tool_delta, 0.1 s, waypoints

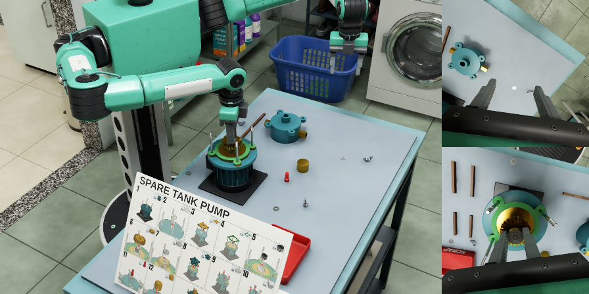R -5 933 1246, -1 100 1, 18 -1 98, 26. L 357 863 1482, 0 100 0, 98 0 -18, 68. Base. Camera 1123, -2 61 79, 100 4 0

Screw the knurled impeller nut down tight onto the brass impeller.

R499500499500499557491 L500500500500501499500 B500500500
